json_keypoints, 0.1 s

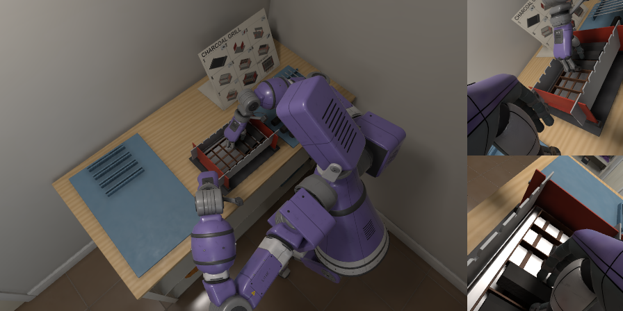R 460 31 95, -1 -21 -98, 1 98 -21, 30, tips 15 25 124, 23 69 125, 6 70 125, -10 42 58. L 319 292 252, 0 0 -100, -82 57 0, 28, tips 15 -25 125, 23 -68 126, 6 -68 126, -10 -40 66. Base. Camera 18 505 1222, 32 -33 -89, -69 -72 1
{"right": {"points": [461.4, 55.8, 212.5, 459.7, 6.3, 100.4, 460.4, 55.5, 89.9], "thumb": [14.9, 24.5, 124.3], "index": [23.4, 69.4, 125.0], "middle": [6.2, 70.2, 125.3], "ring": [-9.9, 41.9, 57.6]}, "left": {"points": [319.0, 292.1, 371.8, 299.0, 305.9, 251.9, 338.2, 278.7, 251.7], "thumb": [15.0, -25.4, 124.6], "index": [23.4, -68.0, 125.6], "middle": [6.2, -68.3, 125.6], "ring": [-10.1, -40.3, 65.8]}, "base": [0.0, 0.0, 0.000]}

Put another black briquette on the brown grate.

{"right": {"points": [461.2, 50.6, 213.3, 459.5, 9.1, 98.7, 460.5, 51.1, 91.4], "thumb": [14.9, 29.5, 124.3], "index": [23.4, 65.4, 125.0], "middle": [6.2, 65.2, 125.3], "ring": [-9.9, 40.2, 66.2]}, "left": {"points": [319.0, 292.1, 371.8, 298.9, 306.1, 251.9, 338.4, 278.7, 251.7], "thumb": [15.1, -24.9, 124.6], "index": [23.4, -67.9, 125.6], "middle": [6.2, -67.7, 125.6], "ring": [-10.1, -40.3, 65.9]}, "base": [0.0, -0.1, 0.000]}
